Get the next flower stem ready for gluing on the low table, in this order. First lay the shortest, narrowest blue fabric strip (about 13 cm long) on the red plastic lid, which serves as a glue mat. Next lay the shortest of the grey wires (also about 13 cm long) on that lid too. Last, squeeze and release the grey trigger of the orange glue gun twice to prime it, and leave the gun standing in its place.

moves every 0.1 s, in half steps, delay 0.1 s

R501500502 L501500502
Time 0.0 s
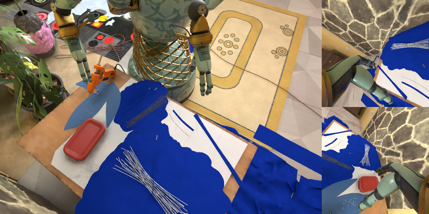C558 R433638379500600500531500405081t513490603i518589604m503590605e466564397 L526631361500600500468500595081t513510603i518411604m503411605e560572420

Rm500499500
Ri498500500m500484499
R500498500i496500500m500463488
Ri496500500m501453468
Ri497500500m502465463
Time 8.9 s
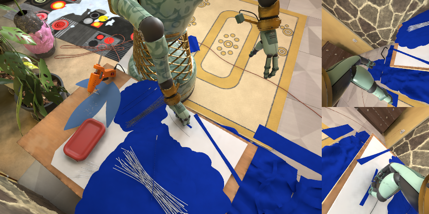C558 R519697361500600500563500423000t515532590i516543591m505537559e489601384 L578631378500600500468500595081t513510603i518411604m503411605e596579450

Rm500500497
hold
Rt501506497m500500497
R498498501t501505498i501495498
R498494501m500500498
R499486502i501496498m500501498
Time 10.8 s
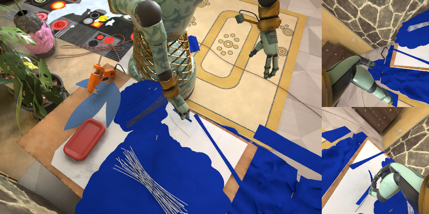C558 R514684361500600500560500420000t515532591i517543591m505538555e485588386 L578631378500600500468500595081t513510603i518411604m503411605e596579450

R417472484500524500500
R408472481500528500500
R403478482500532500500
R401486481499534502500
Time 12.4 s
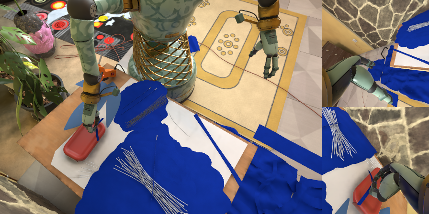C558 R432680343501600501463501407000t514532591i517543591m505538555e442586383 L578631378500600500468500595081t513510603i518411604m503411605e596579451

R447530488499512502500
R465536492498506501500
R478532496
R486526498
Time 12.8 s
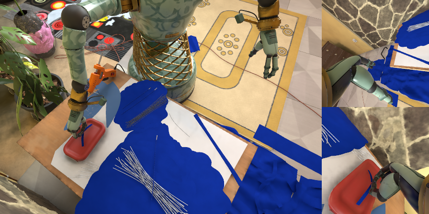C558 R421687341501600500455500411000t514532591i517543591m505538555e437594382 L578630378500600500468500595081t513510603i518411604m503411605e596579450

R494516500
R499508502
hold
R500500500
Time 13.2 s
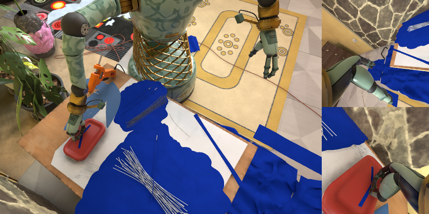C558 R420690341500600500455500411000t514532591i517543591m505538555e436597382 L578630378500600500468500595081t513510603i518411604m503411605e596579451

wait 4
R501498502
hold
hold
hold
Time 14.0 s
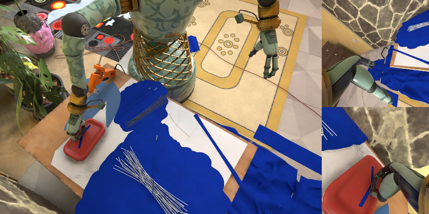C558 R420690341500600500455500411000t514532591i517543591m505537555e436597382 L578630378500600500468500595081t513510603i518411604m503411605e596579450

Rt501502499i500498499m500499501
Rt501497500i499505500m500499504
Rt501492500i498512500m500500505
Rt500491500i498513500m500500505
Rt500493500m500500504
Rm500500502
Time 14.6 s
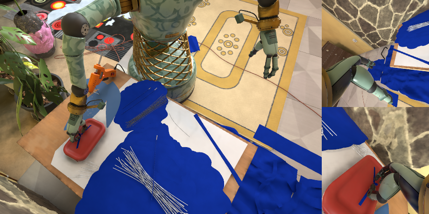C558 R420690341500600500455500411010t514524590i515555591m505537561e436597382 L578630378500600500468500595081t513510603i518411604m503411605e596579450

Rm500500501
hold
R499496502
R499490502
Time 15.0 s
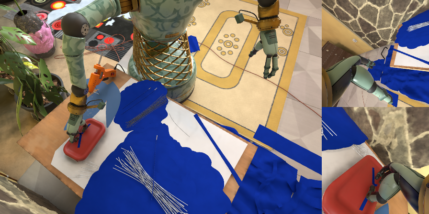C558 R420690341500600500455500411012t515522590i514556591m505537562e436596382 L578631378500600500468500595081t513510603i518411604m503411605e596579450

R501482502
R504474501500498500500
R512472501500492500500t500505500i500495500
R524474504500486500500
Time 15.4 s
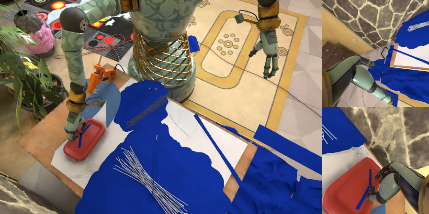C558 R421685341500600500458500409010t515523590i514555591m505537562e436592383 L578631378500600500468500595081t513510603i518411604m503411605e596579450

R536480506500478500500
R546488506500470500500i501495500
R554494508500466500500t500501500i501495500
R556496509500466500500t500501500i501495500
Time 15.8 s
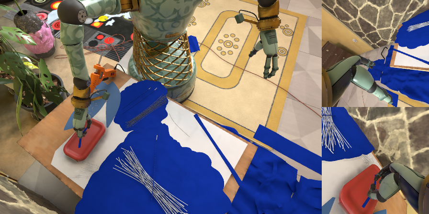C558 R431682343500600500478500403003t515528591i515549592m505537562e436588385 L578631378500600500468500595081t513510603i518411604m503411605e596579450

R556496509500464500500t500502500i500495500
R558496508500464500500t500503500i500495500
R558496509500464500500t500504500i500496500
R558498509501464498500t500504500
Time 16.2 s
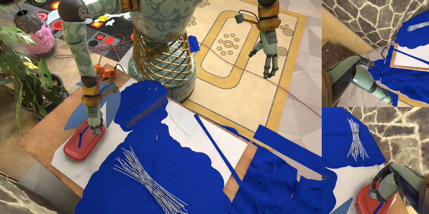C558 R443682344499600500505500400000t515530591i516544592m505537562e437587385 L578631378500600500468500595081t513510603i518411604m503411605e596579450

R558498509501464498500t500504500
R556496509500464500500t500504500
R556496509500464500500
R558498509501464498500t501502498i501497498m500500499
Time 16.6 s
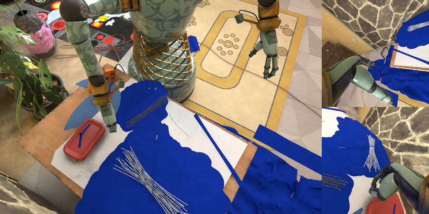C558 R456681346499600500533500405000t514534591i516544592m505537562e439586384 L578631378500600500468500595081t513510603i518411604m503411605e596579450

R558498508501466498500i501496498m500500498
R556496507500466500500m500500497
R556496509500464500500t500502499m500500497
R558496509501464498500
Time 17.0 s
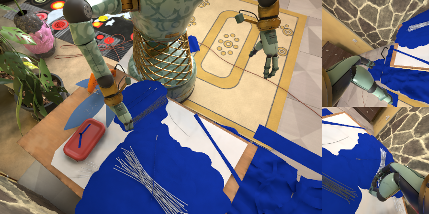C558 R469681348499600500557500418000t515533590i516542592m505537559e441587383 L578631378500600500468500595081t513510603i518411604m503411605e596579450

R558496509501464498500m500500498
R556496509499464498500
R558498509501464498500
R558498509500464500500t500502499i500498499
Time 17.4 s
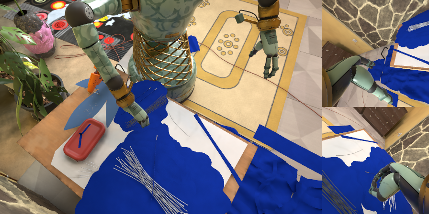C558 R482680350500600500577500437000t515533590i516542592m505537557e442590382 L578631378500600500468500595081t513510603i518411604m503411605e596579450

R561502510500464500500
R566510510501464498500
R572518511501466498500
R577526513499466498500
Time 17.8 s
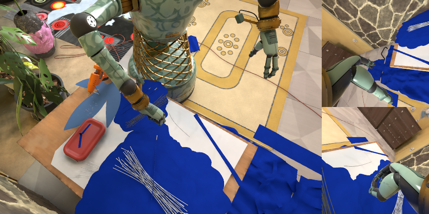C558 R497682352499600500592501460000t515533590i516542592m505537557e444598379 L578631378500600500468500595081t513510603i518411604m503411605e596579451

R579530513499466498500i500499499
R574528512501470498500
R558522509501476498500t500501499
R537516508498484499500
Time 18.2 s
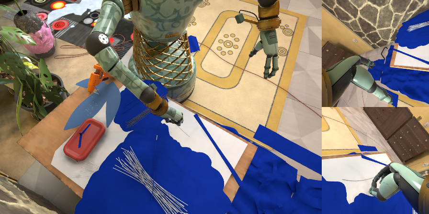C558 R512688354500600500598500482000t515533590i516542592m505537557e452611376 L578631378500600500468500595081t513510603i518411604m503411605e596579451

R521510506498492499500
hold
R501498502501500498500
Ri501498499
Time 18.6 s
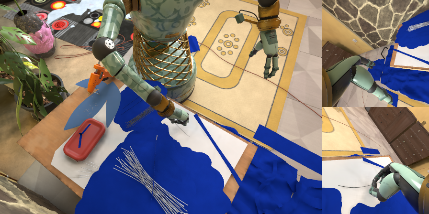C558 R515689354500600500599500486000t514533590i516542591m505537557e454613376 L578631378500600500468500595081t513510603i518411604m503411605e596579451

R498500501
hold
Rt500502499
hold
hold
R499500502
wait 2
R499506502
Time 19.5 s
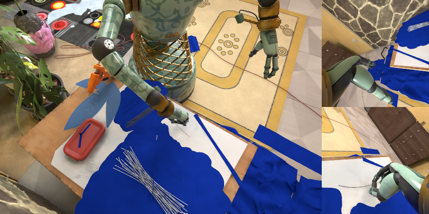C558 R515690354500600500599500486000t514533590i517542591m505537557e454613376 L578631378500600500468500595081t513510603i518411604m503411605e596579451

R498514501
R498520501
R500524500500498500500
R500524500
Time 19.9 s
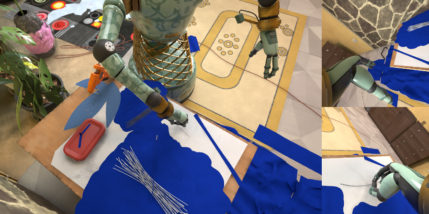C558 R515693354500600500599500486000t514533590i517542591m505537557e454617377 L578631378500600500468500595081t513510603i518411604m503411605e596579451

R499518502
R499510502
R499506502
R499502504500504500500t501503499
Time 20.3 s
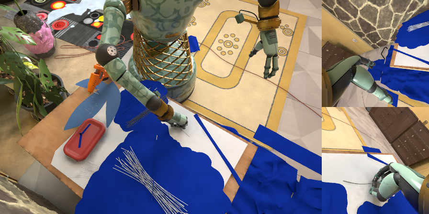C558 R515697354500600500599500487000t514533590i517542591m505537557e455620377 L578631378500600500468500595081t513510603i518411604m503411605e596579451

R500500506500510500500i500497499
R503500513500516500500
R505500518500522500500
R506502524500528500500
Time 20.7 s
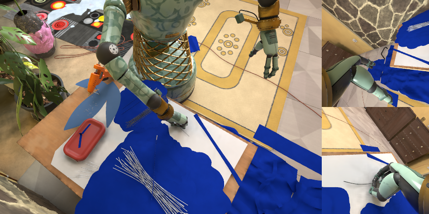C558 R515697356500600500597500478000t514533590i517542591m505537557e459614376 L578631378500600500468500595081t513510603i518411604m503411605e596579451

R503502526500532500500
R501500521500534500500
R501500521500536500500
R502500521500536500500
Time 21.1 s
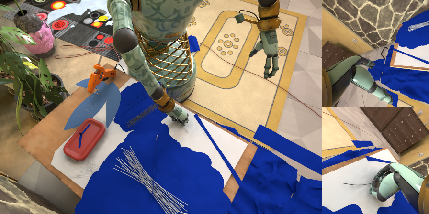C558 R516697361500600500589500454000t514533590i517541591m505537557e476603378 L578631378500600500468500595081t513510603i518411604m503411605e596579450

R502500521499534502500
R502502523499534502500
R502502523500534500500
R502500523500534500500e531498517
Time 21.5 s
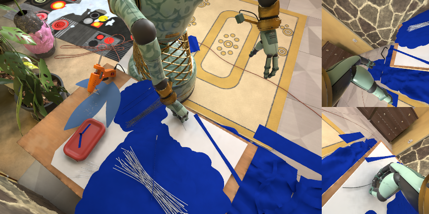C558 R517697365500600500573500432000t514533590i517541591m505537557e487601383 L578631378500600500468500595081t513510603i518411604m503411605e596579450

R504500524500534500500e522502512
R504502522500534500500e520504512
R502502521500534500500e514508508
R502500523500534500500e509510505
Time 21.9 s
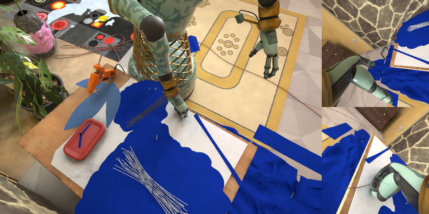C558 R517697370500600500553500415000t514533590i517541591m505537557e491601386 L578631378500600500468500595081t513510603i518411604m503411605e596579450

R502502523500534500500e509512505
R502502521500530500500e504514501
R501500519500526500500e499514498
R501502513500518500500e499514498
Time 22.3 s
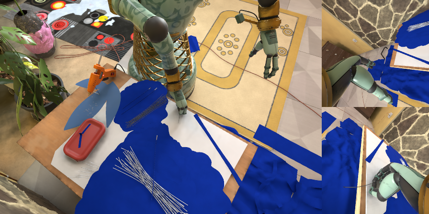C558 R518697375500600500530500405000t514533590i517541591m505537557e492604386 L578631379500600500468500595081t513510603i518411604m503411605e596579450

R500500506500510500500e497510497
R501496504e489506493
R499490502501502498500e489498493
R501478502e491486495
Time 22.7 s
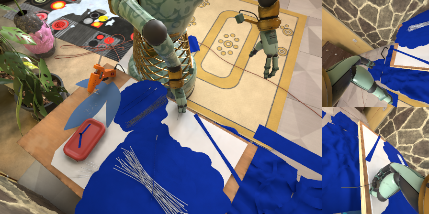C558 R518696376500600500523500403000t514533590i517541591m505537557e491604385 L578631378500600500468500595081t513510603i518411604m503411605e596579450

R503468505e498474501
R503468505e499472504
R503474505i500498499
R501486504
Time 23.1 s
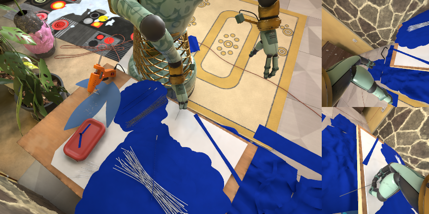C558 R519690377500600500523500403000t514533590i517541591m505537557e490598385 L578631379500600500468500595081t513510603i518411604m503411605e596579450

hold
hold
hold
hold
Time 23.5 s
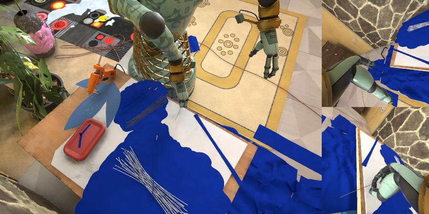C558 R519689378500600500523500403000t514533590i516541592m505537557e490598385 L578631378500600500468500595081t513510603i518411604m503411605e596579450

R500500500t500502499i500499499
R501500498
hold
Rt501502499
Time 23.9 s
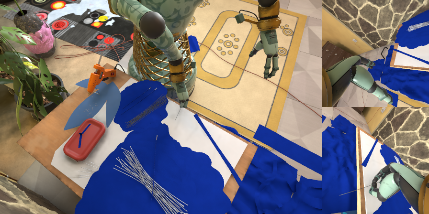C558 R519689377500600500523500403000t514533590i516542592m505537557e490598385 L578631378500600500468500595081t513510603i518411604m503411605e596579450

hold
hold
Rt500501500i500499500
Rt501497504i499507507
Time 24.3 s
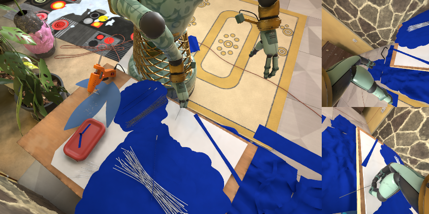C558 R519689377500600500523500403000t514533590i516542592m505537557e490598385 L578631378500600500468500595081t513510603i518411604m503411605e596579450

Rt500484512i497525514m500500502
Rt498466513i496538512
Rt497463508i498538503m500500505
Rt500475502
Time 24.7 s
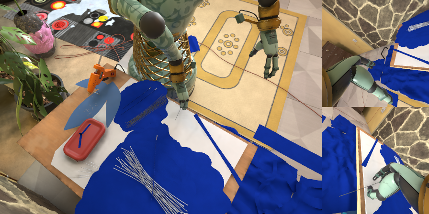C558 R519689377500600500523500403032t513510604i512573606m505536559e490598385 L578631378500600500468500595081t513510603i518411604m503411605e596579450

Rt500487499
Rt500494499
hold
R499500502500498500500t500508501i500488502
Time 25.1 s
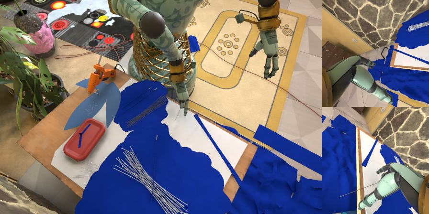C558 R519689377500600500523500403060t513490603i512589603m505537563e490598385 L578631378500600500468500595081t513510603i518411604m503411605e596579450

R501498502499494502500t500515501i500481502
R503498505497490503500t500514500
R506498508496482505500t500511500i500488500e499504498
R509496511496474507500t500512500i500488500e493506494
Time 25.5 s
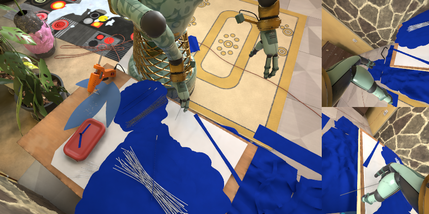C558 R520689378497600498531499405035t513506604i512570605m505537563e490598386 L578631378500600500468500595081t513510603i518411604m503411605e596579450

R511494511496470507500t500513500i500488500
R513494512495466509500t500511500i500490500e498500499
R515494514494464509500t500509500e495502496
R515496514494466509500t500503499i501494499
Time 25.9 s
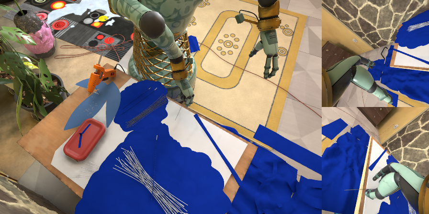C558 R523687381492599493554499416015t513519605i513557605m505537563e490598385 L578631378500600500468500595081t513510603i518411604m503411605e596579450

R513496512495470509500t500499500i500499500
R509496511496474507500t500503499i500497499e500498500
R506496508497482503500t501515497i502486496m500500498e488504491
R503498505499490502500t500503500i500501500m499500500e491506494
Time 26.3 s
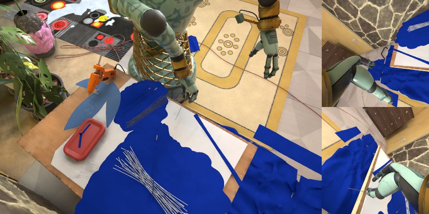C558 R525686383488599488570500428007t513524604i513551604m505537562e490597386 L578631378500600500468500595081t513510603i518411604m503411605e596579450

Rt500508498i501494498m500500499
Rt499495501i499508502m500500501
hold
hold
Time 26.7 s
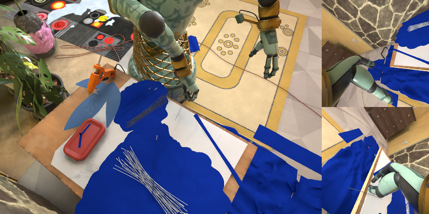C558 R526686383488598488571500430007t513526604i513553605m505537562e490597385 L578631378500600500468500595081t513510603i518411604m503411605e596579450

R495506503500496500500
R491514504500490500500t500499501
R486524506500486500500
R483530508500484500500
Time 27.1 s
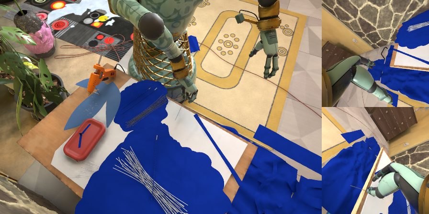C558 R524689384488598487576500435010t512523605i513555605m505537562e489600384 L578631378500600500468500595081t513510603i518411604m503411605e596579450

R486530506500486500500
R493526504500492500500
R497518503500496500500
R498512501
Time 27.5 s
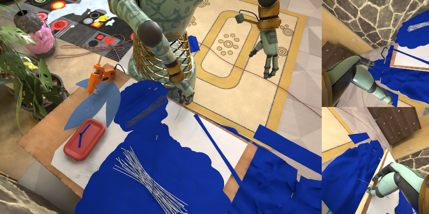C558 R522695385489598486580500440010t512523605i513555605m505537562e488605383 L578631378500600500468500595081t513510603i518411604m503411605e596579450

hold
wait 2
Rt500506500i500496500
hold
Rt500506500i500495500
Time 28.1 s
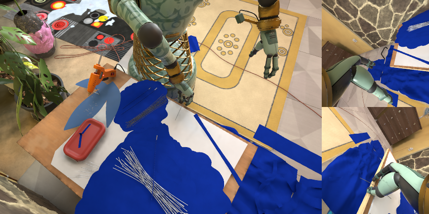C558 R522696385489598486580500440007t512526605i513554605m505537562e488605383 L578631378500600500468500595081t513510603i518411604m503411605e596579450

Rt500506500i500495500
Rt500505500i500495500
Rt500506500i500495500
Rt500505500i500495500
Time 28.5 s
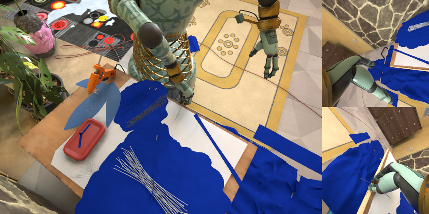C558 R522696385489598486580500440000t512532605i513548606m505537562e488605383 L578631378500600500468500595081t513510603i518411604m503411605e596579450

Ri501495500
Rt501505498i501495498m500500499
Rt501509497i502492497m500500497
hold
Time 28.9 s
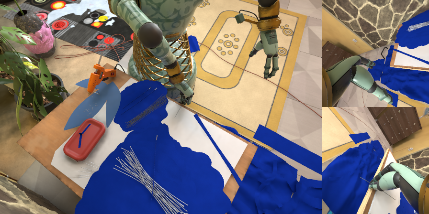C558 R522696385489598486580500440000t513535605i514543605m505537562e488605383 L578631378500600500468500595081t513510603i518411604m503411605e596579450

Rt501510498i501494498m500500497
Rm500500497
Rt501511497i500494498
R500496500t502512497i501493498m500500498
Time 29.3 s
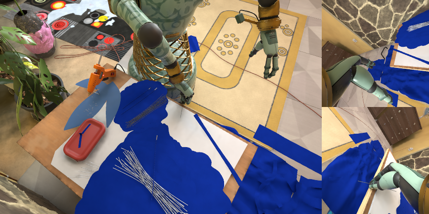C558 R522696385489598486580500440000t512535606i515542605m505537558e488605383 L578631378500600500468500595081t513510603i518411604m503411605e596579450

R498490499m500500498
R497482497t502511497i501492497
R493476494
R489470487
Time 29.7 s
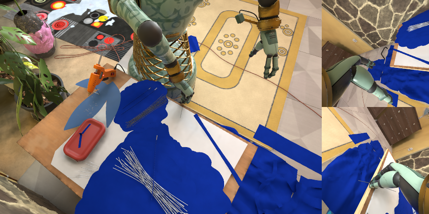C558 R522693384489598486580500440000t511536605i514543606m505537556e487602383 L578631378500600500468500595081t513510603i518411604m503411605e596579450

R486466482
R484464481
R486468482
R489478487
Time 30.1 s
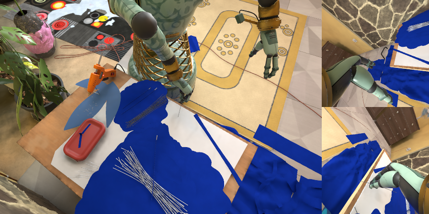C558 R519685380489598486580500440000t511536605i514543606m505537556e483593383 L578631378500600500468500595081t513510603i518411604m503411605e596579450

R492486492
hold
hold
hold
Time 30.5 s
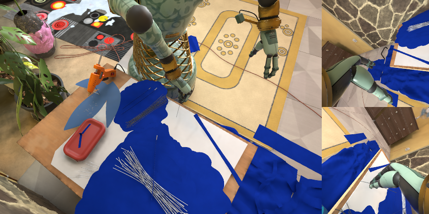C558 R518683379489598486580500440000t511537605i514543606m505537556e481591383 L578631378500600500468500595081t513510603i518411604m503411605e596579450

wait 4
R489498495501500498500
R476494489502502499500
R459490485505504497500
R440488477507504498500
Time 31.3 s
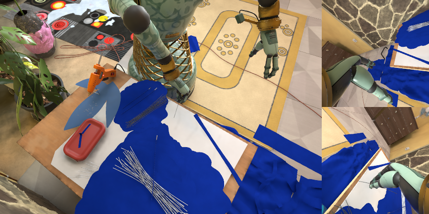C558 R514682377490599487580500440000t511537605i514543606m505537556e475590381 L578631378500600500468500595081t513510603i518411604m503411605e596579450

R425486471507506498500
R418484467509506496500e400484495
R414488466509506496500e393488504
R412492466509508496500
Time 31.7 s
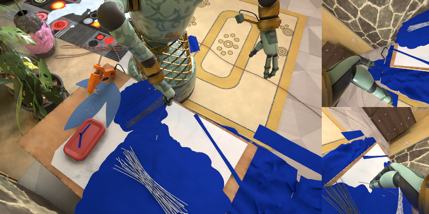C558 R498679370493600494577502437000t511537605i514543606m505537556e454586380 L578630378500600500469500595081t513510603i518411604m503411605e596579450

R410494465511508497500
R410496465511506499500
R410498465509506498500
R410498465509508498500
